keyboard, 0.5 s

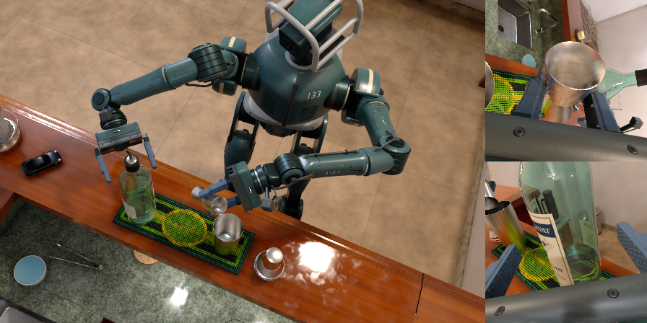R -170 1122 587, 39 17 -90, -92 -1 -40, 110. L 29 1065 484, -90 31 -31, -43 -77 46, 38. Base. Camera 2335, 9 87 49, 99 -11 0

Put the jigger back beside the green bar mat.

R> a14 r45 w36 q4 L> a35 f4 w7 k22 q3 l21 x8
